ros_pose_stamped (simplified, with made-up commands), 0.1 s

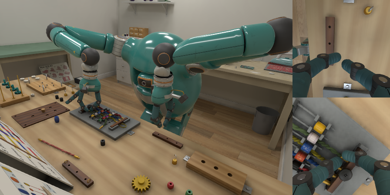R 410 -120 32, 7 -6 -100, 63 -77 9, 46, tips 0 -7 146, 12 9 144, -12 103 128. L 381 243 93, -7 0 -100, 100 0 -7, 48, tips 0 9 145, 12 -9 146, -12 -103 128. Base. Camera 851 517 434, -73 -54 -42, -60 80 4
right_pose: {position: {x: 0.4103, y: -0.1199, z: 0.0318}, orientation: {x: 0.941, y: 0.335, z: 0.025, w: 0.040}}
right_gripper: {position: 0.0464}
right_thumb: {thumb_x: 0.0000, thumb_y: -0.0071, thumb_z: 0.1455}
right_index: {index_x: 0.0115, index_y: 0.0093, index_z: 0.1444}
right_middle: {middle_x: -0.0115, middle_y: 0.1035, middle_z: 0.1284}
left_pose: {position: {x: 0.3811, y: 0.2433, z: 0.0932}, orientation: {x: -0.708, y: -0.706, z: 0.025, w: 0.023}}
left_gripper: {position: 0.0481}
left_thumb: {thumb_x: 0.0000, thumb_y: 0.0092, thumb_z: 0.1452}
left_index: {index_x: 0.0115, index_y: -0.0085, index_z: 0.1463}
left_middle: {middle_x: -0.0115, middle_y: -0.1034, middle_z: 0.1280}
base: {forward: 0.0000, left: 0.0000, turn_left: 0.000}

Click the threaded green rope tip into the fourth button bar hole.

right_pose: {position: {x: 0.4095, y: -0.1207, z: 0.0306}, orientation: {x: 0.941, y: 0.334, z: 0.023, w: 0.040}}
right_gripper: {position: 0.0490}
right_thumb: {thumb_x: 0.0000, thumb_y: -0.0101, thumb_z: 0.1480}
right_index: {index_x: 0.0115, index_y: 0.0103, index_z: 0.1434}
right_middle: {middle_x: -0.0115, middle_y: 0.1035, middle_z: 0.1286}
left_pose: {position: {x: 0.3814, y: 0.2429, z: 0.0932}, orientation: {x: -0.708, y: -0.706, z: 0.025, w: 0.023}}
left_gripper: {position: 0.0484}
left_thumb: {thumb_x: 0.0000, thumb_y: 0.0091, thumb_z: 0.1452}
left_index: {index_x: 0.0115, index_y: -0.0084, index_z: 0.1463}
left_middle: {middle_x: -0.0115, middle_y: -0.1035, middle_z: 0.1279}
